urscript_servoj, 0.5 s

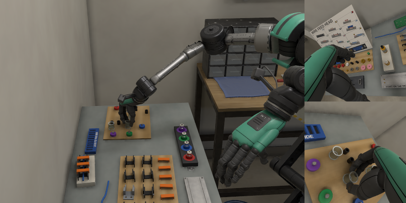R joints 80 62 -99 70 -129 69 -78, 531 -548 33, 0 0 -100, 23 -97 0, 20, tips 15 27 124, 24 63 125, 6 60 126, -10 40 66, -21 39 60. L joints 66 34 -32 101 42 -103 34, 564 191 321, 0 0 -100, -100 0 0, 96, tips 15 12 123, 21 -106 124, 4 -106 125, -13 -107 122, -28 -104 102. Torso joints 284. Base. Camera 1029 693 827, -39 -79 -47, -90 44 0
servoj([1.3962, 1.0822, -1.7366, 1.2277, -2.2579, 1.1984, -1.3677]) # right
rq_move(201) # right
set_thumb([0.015, 0.027, 0.124]) # right
set_index([0.024, 0.063, 0.125]) # right
set_middle([0.006, 0.060, 0.126]) # right
set_ring([-0.010, 0.040, 0.066]) # right
set_little([-0.021, 0.039, 0.060]) # right
servoj([1.1557, 0.5915, -0.5617, 1.7645, 0.7323, -1.7960, 0.5901]) # left
rq_move(0) # left
set_thumb([0.015, 0.012, 0.123]) # left
set_index([0.021, -0.106, 0.124]) # left
set_middle([0.004, -0.106, 0.125]) # left
set_ring([-0.013, -0.107, 0.122]) # left
set_little([-0.028, -0.104, 0.102]) # left
set_torso([0.284])
set_base([0.000, 0.000, 0.0000])

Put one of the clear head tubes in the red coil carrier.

servoj([1.4298, 1.1127, -1.7243, 1.2767, -2.2562, 1.2420, -1.3830]) # right
rq_move(247) # right
set_thumb([0.016, 0.038, 0.122]) # right
set_index([0.023, 0.057, 0.124]) # right
set_middle([0.006, 0.059, 0.124]) # right
set_ring([-0.010, 0.040, 0.062]) # right
set_little([-0.020, 0.040, 0.056]) # right
servoj([1.1553, 0.5922, -0.5611, 1.7658, 0.7327, -1.7963, 0.5904]) # left
set_base([0.000, 0.000, -0.0001])
